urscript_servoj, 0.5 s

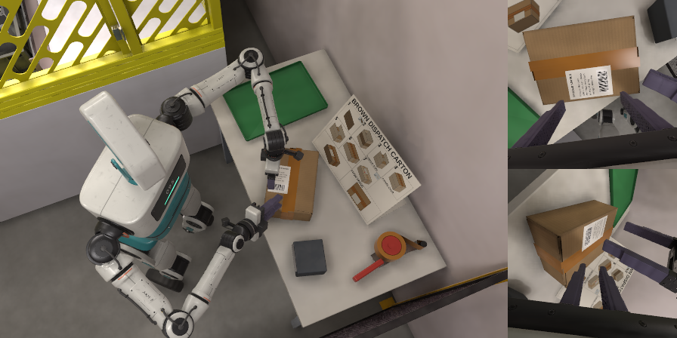R joints 67 24 -91 107 -142 27 -74, 445 164 179, 31 84 -45, -13 50 86, 28. L joints 95 63 -95 121 91 -88 72, 386 268 178, 1 0 -100, 25 -97 0, 112. Torso joints 388. Base. Camera 565 -315 1664, -15 35 -92, 93 38 -1
servoj([1.1764, 0.4192, -1.5891, 1.8762, -2.4834, 0.4682, -1.2855]) # right
rq_move(200) # right
servoj([1.6544, 1.1064, -1.6543, 2.1084, 1.5936, -1.5411, 1.2485]) # left
rq_move(31) # left
set_torso([0.388])
set_base([0.000, 0.000, 0.0000])

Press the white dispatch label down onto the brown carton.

servoj([1.3496, 0.5472, -1.5676, 2.0605, -2.3212, 0.5337, -1.2658]) # right
rq_move(3) # right
servoj([1.7854, 1.1449, -1.5417, 2.1753, 1.7732, -1.7083, 1.2936]) # left
rq_move(0) # left
set_base([0.000, 0.000, -0.0005])
